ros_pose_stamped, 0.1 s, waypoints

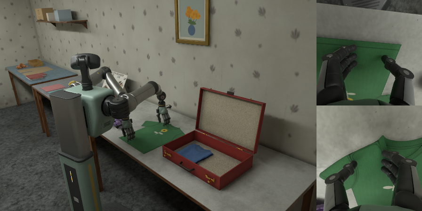R 685 -103 28, 0 0 -100, -25 -97 0, 59, tips 0 -40 145, 23 37 146, 0 37 146, -23 37 146. L 343 -10 27, 0 0 -100, 25 97 0, 60, tips 0 40 145, 23 -38 147, 0 -38 147, -23 -38 147. Base. Camera -918 -1252 949, 75 55 -36, 58 -82 -6
right_pose: {position: {x: 0.6851, y: -0.1027, z: 0.0284}, orientation: {x: 0.992, y: -0.125, z: 0.001, w: 0.001}}
right_gripper: {position: 0.0593}
right_thumb: {thumb_x: 0.0000, thumb_y: -0.0396, thumb_z: 0.1450}
right_index: {index_x: 0.0230, index_y: 0.0375, index_z: 0.1464}
right_middle: {middle_x: 0.0000, middle_y: 0.0375, middle_z: 0.1464}
right_ring: {ring_x: -0.0230, ring_y: 0.0375, ring_z: 0.1464}
left_pose: {position: {x: 0.3426, y: -0.0096, z: 0.0275}, orientation: {x: 0.127, y: 0.992, z: -0.002, w: 0.001}}
left_gripper: {position: 0.0598}
left_thumb: {thumb_x: 0.0000, thumb_y: 0.0395, thumb_z: 0.1446}
left_index: {index_x: 0.0230, index_y: -0.0380, index_z: 0.1467}
left_middle: {middle_x: 0.0000, middle_y: -0.0380, middle_z: 0.1467}
left_ring: {ring_x: -0.0230, ring_y: -0.0380, ring_z: 0.1467}
base: {forward: 0.0000, left: 0.0000, turn_left: 0.000}

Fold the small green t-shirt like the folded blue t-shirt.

right_pose: {position: {x: 0.6852, y: -0.1016, z: 0.0237}, orientation: {x: 0.992, y: -0.130, z: 0.002, w: 0.002}}
right_gripper: {position: 0.0602}
right_thumb: {thumb_x: 0.0000, thumb_y: -0.0401, thumb_z: 0.1453}
right_index: {index_x: 0.0230, index_y: 0.0371, index_z: 0.1469}
right_middle: {middle_x: 0.0000, middle_y: 0.0371, middle_z: 0.1469}
right_ring: {ring_x: -0.0230, ring_y: 0.0371, ring_z: 0.1469}
left_pose: {position: {x: 0.3437, y: -0.0075, z: 0.0241}, orientation: {x: 0.132, y: 0.991, z: -0.007, w: 0.004}}
left_gripper: {position: 0.0597}
left_thumb: {thumb_x: 0.0000, thumb_y: 0.0402, thumb_z: 0.1451}
left_index: {index_x: 0.0230, index_y: -0.0377, index_z: 0.1462}
left_middle: {middle_x: 0.0000, middle_y: -0.0377, middle_z: 0.1462}
left_ring: {ring_x: -0.0230, ring_y: -0.0377, ring_z: 0.1462}
base: {forward: 0.0001, left: 0.0002, turn_left: 0.001}
